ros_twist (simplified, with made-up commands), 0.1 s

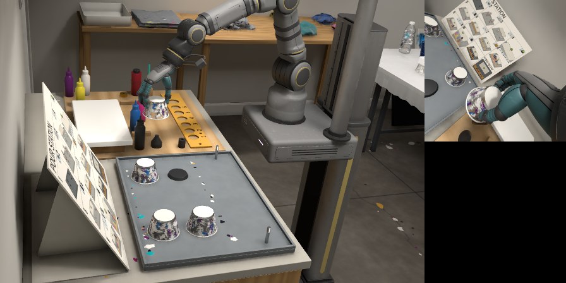R 534 165 183, 0 0 -100, 95 31 0, 50, tips 13 6 105, 18 68 106, 3 68 105. Base. Camera 775 1458 741, -27 -85 -45, -96 26 10

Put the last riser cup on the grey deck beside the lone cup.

twist: {linear: {x: -0.094, y: 0.219, z: -0.032}, angular: {x: 0.03, y: 0.05, z: 0.40}}
gripper: {position: 0.035}
thumb: {thumb_x: 0.000, thumb_y: 0.000, thumb_z: 0.000}
index: {index_x: 0.000, index_y: 0.000, index_z: 0.000}
middle: {middle_x: 0.000, middle_y: 0.000, middle_z: 0.000}
cmd_vel: {linear: {x: 0.000, y: 0.000}, angular: {z: 0.00}}
